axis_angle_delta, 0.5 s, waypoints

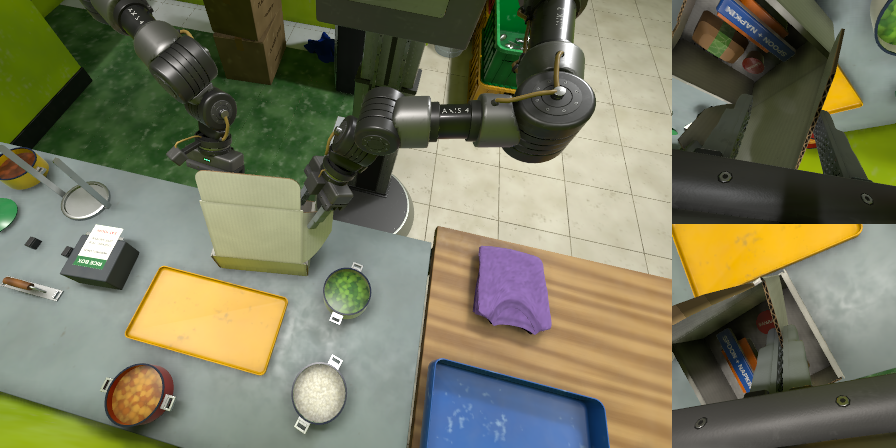R 566 -274 218, 44 0 -90, -11 -99 -5, 2. L 542 -71 218, 36 -39 -85, 74 67 1, 56. Base. Camera 872 72 850, -45 -10 -89, -27 96 3

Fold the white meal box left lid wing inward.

right position: -3.2 -0.1 -3.2; rotation: -0.05 -1.00 0.08 14.3; gripper: 0.0
left position: -3.2 -0.3 -2.7; rotation: -0.28 0.71 -0.65 0.7; gripper: 5.5
